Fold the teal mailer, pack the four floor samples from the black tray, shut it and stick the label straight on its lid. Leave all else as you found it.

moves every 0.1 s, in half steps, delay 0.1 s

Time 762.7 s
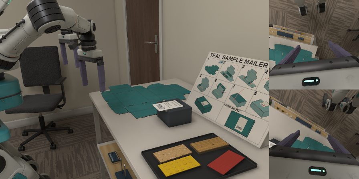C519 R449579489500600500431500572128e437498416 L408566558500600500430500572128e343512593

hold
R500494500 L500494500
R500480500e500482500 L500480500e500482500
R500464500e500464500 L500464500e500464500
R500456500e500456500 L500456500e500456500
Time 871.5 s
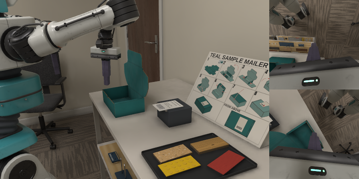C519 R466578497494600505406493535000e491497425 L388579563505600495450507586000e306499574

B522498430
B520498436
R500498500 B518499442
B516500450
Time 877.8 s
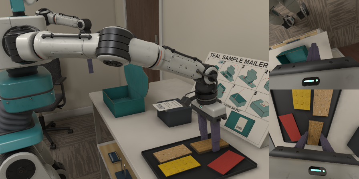C519 R561614417513599504469500595054e487519388 L434579559504600494482507598000e366499597

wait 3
R500474500
R499446502
R490424508
R477418519
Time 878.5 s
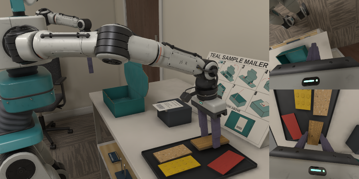C519 R561608417514599504469500595054e486517386 L434579559504600494482507598000e366499597

R457434538e483466474
R434458554e480480470
R422472561502498501500
R419478559
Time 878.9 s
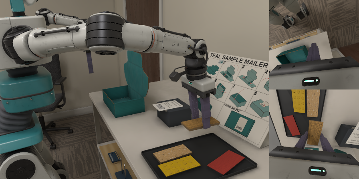C519 R549594426514599504469500595054e481510378 L434579559504600494482507598000e366499597

R417480558502498501500
R417482558
R415484559
R415488559
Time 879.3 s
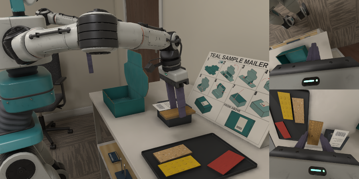C519 R531589439515599505468500595054e479509375 L434579559504600494482507598000e366499597

R416488557502498501500e505486512
R416488560e508480518
R417490563
R419492564
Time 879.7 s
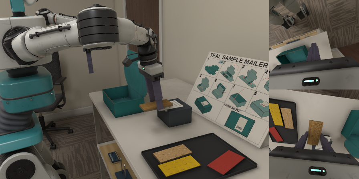C519 R513587452515599506467499594054e481506379 L434579559504600494482507598000e366499597

R420494565499498502500
R421494567
R425496572502498501500e524476570
R431498575502498501500e523474580
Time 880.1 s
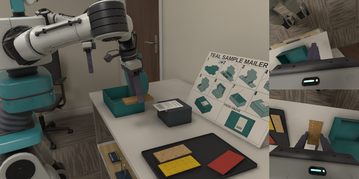C519 R498585465515599505467500594054e485503388 L434579559504600494482507598000e366499597

R438498582e521478591
R444500588501498503500e518486601
R455502592e511492604
R467504596e504496604
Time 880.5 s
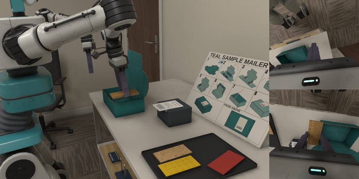C519 R484585483514599505466500594054e490498408 L434579559504600494482506598000e366499597

R479504599502498501500e498502603
R493506603
R504510600500498500500
R509516588500498500500
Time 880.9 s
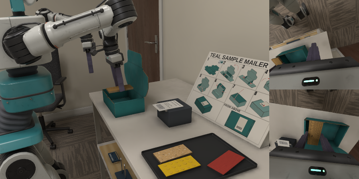C519 R479587507513599505465500594054e489500437 L434579559504600494482506598000e366499597

R508528562
R506538534
R506526510
R502508501
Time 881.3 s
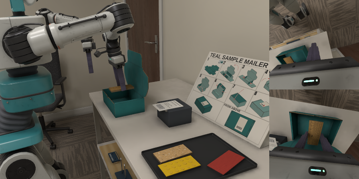C519 R480592519513599505464501593054e487504445 L434579559504600494482507598000e366499597

R501500498
hold
hold
hold
R500526500e499508506
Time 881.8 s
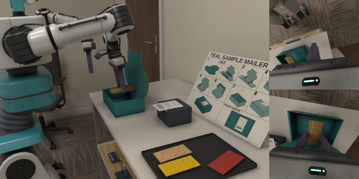C519 R480593519513599505464500593054e487505445 L434579559504600494482507598000e366499597

R500554500e500526512
R500568500e501536514
R500568500e500534512
R500556500e500530507
